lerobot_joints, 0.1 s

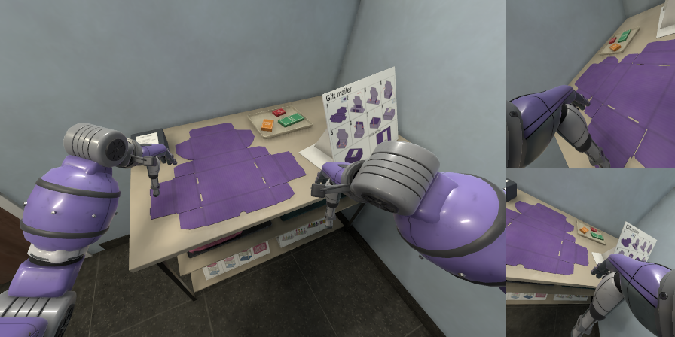R joints 60 43 -46 136 31 -102 61, 424 -132 985, 0 0 -100, 100 0 0, 96, tips 15 -12 123, 21 106 124, 4 106 125, -13 107 122. L joints 38 30 0 113 28 -90 11, 503 290 941, 0 0 -100, -100 0 0, 96, tips 15 12 123, 21 -106 124, 4 -106 125, -13 -107 122. Torso joints 468. Base. Camera 147 7 1358, 70 6 -71, 9 -100 0
{"right_j1.pos": 60.5, "right_j2.pos": 43.2, "right_j3.pos": -45.8, "right_j4.pos": 136.2, "right_j5.pos": 30.8, "right_j6.pos": -101.7, "right_j7.pos": 60.9, "right_grip.pos": 100, "right_thumb_x.pos": 14.9, "right_thumb_y.pos": -12.0, "right_thumb_z.pos": 123.1, "right_index_x.pos": 21.1, "right_index_y.pos": 105.6, "right_index_z.pos": 124.2, "right_middle_x.pos": 3.9, "right_middle_y.pos": 106.3, "right_middle_z.pos": 125.3, "right_ring_x.pos": -12.6, "right_ring_y.pos": 106.7, "right_ring_z.pos": 121.6, "left_j1.pos": 37.8, "left_j2.pos": 29.6, "left_j3.pos": 0.4, "left_j4.pos": 113.3, "left_j5.pos": 27.6, "left_j6.pos": -90.1, "left_j7.pos": 11.0, "left_grip.pos": 100, "left_thumb_x.pos": 15.0, "left_thumb_y.pos": 12.0, "left_thumb_z.pos": 123.1, "left_index_x.pos": 21.1, "left_index_y.pos": -105.7, "left_index_z.pos": 124.2, "left_middle_x.pos": 4.0, "left_middle_y.pos": -106.2, "left_middle_z.pos": 125.3, "left_ring_x.pos": -12.6, "left_ring_y.pos": -106.9, "left_ring_z.pos": 121.5, "t1.pos": 468.1, "forward.pos": 0.0, "left.pos": 0.0, "turn_left.pos": 0.0}

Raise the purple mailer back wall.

{"right_j1.pos": 60.7, "right_j2.pos": 42.9, "right_j3.pos": -45.9, "right_j4.pos": 135.2, "right_j5.pos": 30.9, "right_j6.pos": -101.3, "right_j7.pos": 60.5, "right_grip.pos": 100, "right_thumb_x.pos": 14.9, "right_thumb_y.pos": -12.0, "right_thumb_z.pos": 123.1, "right_index_x.pos": 21.1, "right_index_y.pos": 105.6, "right_index_z.pos": 124.3, "right_middle_x.pos": 3.9, "right_middle_y.pos": 106.3, "right_middle_z.pos": 125.3, "right_ring_x.pos": -12.6, "right_ring_y.pos": 106.7, "right_ring_z.pos": 121.6, "left_j1.pos": 38.4, "left_j2.pos": 29.4, "left_j3.pos": 0.0, "left_j4.pos": 112.2, "left_j5.pos": 27.5, "left_j6.pos": -89.8, "left_j7.pos": 10.7, "left_grip.pos": 100, "left_thumb_x.pos": 15.0, "left_thumb_y.pos": 12.0, "left_thumb_z.pos": 123.1, "left_index_x.pos": 21.1, "left_index_y.pos": -105.7, "left_index_z.pos": 124.2, "left_middle_x.pos": 4.0, "left_middle_y.pos": -106.2, "left_middle_z.pos": 125.3, "left_ring_x.pos": -12.6, "left_ring_y.pos": -106.9, "left_ring_z.pos": 121.5, "t1.pos": 468.2, "forward.pos": 21.5, "left.pos": 1.5, "turn_left.pos": 2.0}
